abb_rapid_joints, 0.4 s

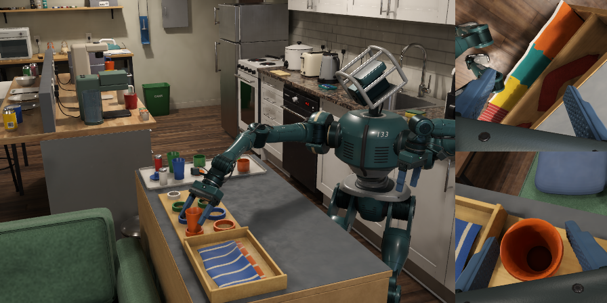R joints 100 33 -113 42 -93 43 31, 760 -410 75, 69 -19 -70, -25 -97 1, 78. L joints 130 54 -105 114 -62 90 -52, 388 204 163, 6 -10 -99, 93 -34 9, 80. Torso joints 266. Base. Camera 1986 420 811, -82 -46 -32, -48 88 -2
T_ROB_R: MoveAbsJ [100.3,33.2,-113.4,41.9,-93.1,43.3,30.6], vmax, fine, tool0;
T_ROB_R: g_MoveTo 77.7;
T_ROB_L: MoveAbsJ [129.9,54.0,-105.3,113.8,-61.8,90.1,-52.0], vmax, fine, tool0;
T_ROB_L: g_MoveTo 80.2;
Set_torso [266.4];
Set_base [0.0,0.0,0.0];

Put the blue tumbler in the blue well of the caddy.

T_ROB_R: MoveAbsJ [108.8,38.9,-117.3,54.5,-95.7,47.1,37.3], vmax, fine, tool0;
T_ROB_L: MoveAbsJ [129.9,54.1,-105.3,113.9,-61.8,90.0,-52.0], vmax, fine, tool0;
Set_base [0.1,0.2,0.0];
